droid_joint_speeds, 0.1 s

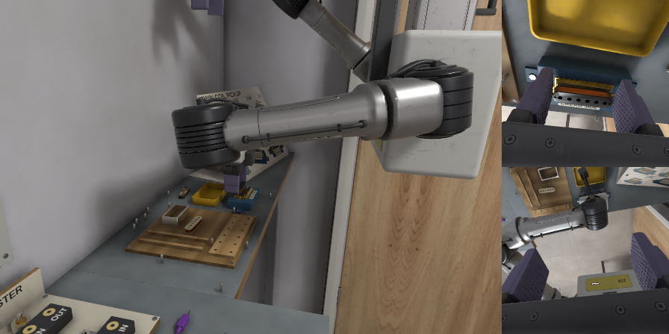R joints 129 4 -94 63 -55 106 -118, 500 30 487, 0 0 -100, 0 -100 0, 94. L joints 81 21 -95 109 79 -85 89, 433 13 53, 0 0 -100, -1 -100 0, 67. Torso joints 310. Base. Camera 211 849 381, 20 -93 -31, -97 -22 3

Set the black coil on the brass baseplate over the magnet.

[0.00, -0.01, 0.00, -0.01, 0.00, 0.00, -0.01, 0.00, 0.00, -0.01, 0.00, -0.01, -0.01, 0.00, -0.01, 0.31, 0.000, 0.000, 0.000, 0.00]
